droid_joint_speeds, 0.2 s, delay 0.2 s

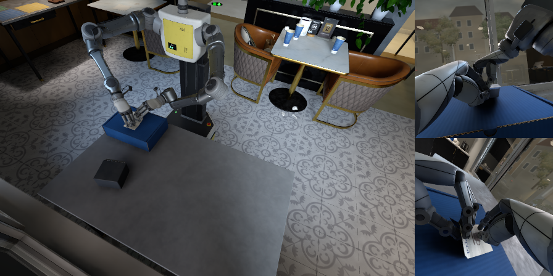R joints 83 42 -108 90 14 -5 81, 702 12 103, 14 22 -96, 53 81 26, 1, tips 17 43 133, 25 60 136, 7 61 136, -11 61 131. L joints 64 40 -106 106 -37 -74 153, 634 4 114, 63 -50 -59, -75 -18 -64, 0, tips 18 -47 133, 24 -57 135, 6 -59 135, -12 -53 131. Torso joints 708. Base. Camera 1280 699 947, -61 -23 -76, -42 91 6

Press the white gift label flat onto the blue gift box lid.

[0.00, 0.00, 0.00, 0.00, 0.00, 0.00, 0.00, 0.96, 0.000, 0.000, 0.000, 0.000, 0.000, 0.000, 0.000, 0.000, 0.000, 0.000, 0.000, 0.000, 0.00, 0.00, 0.00, 0.00, 0.00, 0.00, 0.00, 1.00, 0.000, 0.013, 0.003, 0.001, -0.010, 0.003, 0.000, -0.008, 0.000, 0.000, -0.005, 0.000, -0.001, 0.000, 0.000, 0.00]
